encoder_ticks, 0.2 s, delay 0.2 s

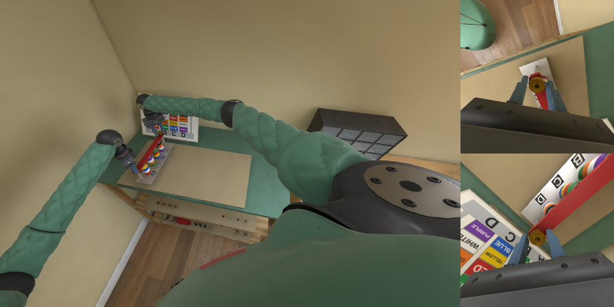R joints 70 12 -79 55 70 -84 -156, 982 -13 960, 0 0 -100, -31 95 0, 37. L joints 40 31 -47 100 50 -105 153, 766 167 959, 0 0 -100, 96 29 0, 37. Torso joints 863. Base. Camera 135 -36 1617, 56 -32 -77, -50 -87 1
2850,2186,1149,2675,2845,1091,271,37,2508,2406,1516,3186,2617,854,3793,37,863,0,0,2048

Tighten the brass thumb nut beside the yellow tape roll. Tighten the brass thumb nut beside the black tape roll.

2850,2184,1148,2674,2845,1090,271,18,2508,2406,1516,3187,2617,854,3793,17,863,0,0,2048
